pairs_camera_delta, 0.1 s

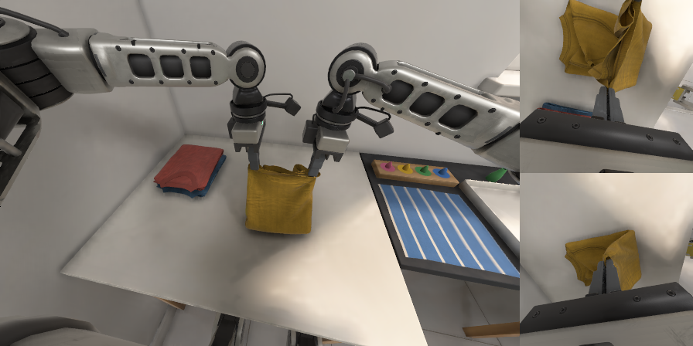R 126 -8 407, -7 71 70, -16 68 -71, 3. L -12 -23 424, 7 73 68, -15 68 -72, 2. Base. Camera 438, 0 -71 -70

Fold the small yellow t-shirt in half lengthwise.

R: position x=+2 y=-4 z=+14 rotation rx=-1.0 ry=-0.4 rz=+0.4 grip=-3 | L: position x=+2 y=-4 z=+15 rotation rx=-0.5 ry=+0.4 rz=+0.4 grip=-2 | base forward=+0 left=+0 turn_left=+0.0
